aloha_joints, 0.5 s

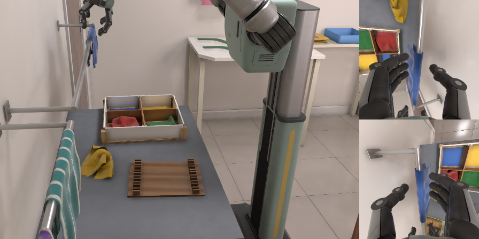R joints 137 31 -125 83 -72 24 -41, 664 -258 471, 36 0 -93, -93 -1 -36, 44, tips 0 -32 145, 23 30 146, 0 30 146, -23 29 146. L joints 135 -14 -130 58 -62 44 -15, 667 -67 470, 35 1 -94, 94 0 35, 45, tips 0 32 145, 23 -30 147, 0 -30 147, -23 -30 147. Torso joints 801. Base. Camera 578 1407 800, -15 -88 -44, -99 15 3
[2.353, -0.253, -2.270, 1.004, -1.076, 0.763, -0.268, 0.35, 0.000, 0.032, 0.145, 0.023, -0.030, 0.147, 0.000, -0.030, 0.147, -0.023, -0.030, 0.147, 2.397, 0.547, -2.185, 1.457, -1.252, 0.426, -0.720, 0.35, 0.000, -0.032, 0.145, 0.023, 0.030, 0.146, 0.000, 0.030, 0.146, -0.023, 0.029, 0.146, 0.801, 0.000, 0.000, 0.000]

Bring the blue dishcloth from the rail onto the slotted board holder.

[2.323, -0.264, -2.266, 0.958, -1.097, 0.745, -0.309, 0.35, 0.000, 0.031, 0.145, 0.023, -0.030, 0.147, 0.000, -0.030, 0.147, -0.023, -0.030, 0.146, 2.381, 0.540, -2.188, 1.433, -1.238, 0.422, -0.723, 0.35, 0.000, -0.032, 0.145, 0.023, 0.030, 0.146, 0.000, 0.030, 0.146, -0.023, 0.029, 0.146, 0.801, 0.000, 0.000, 0.000]
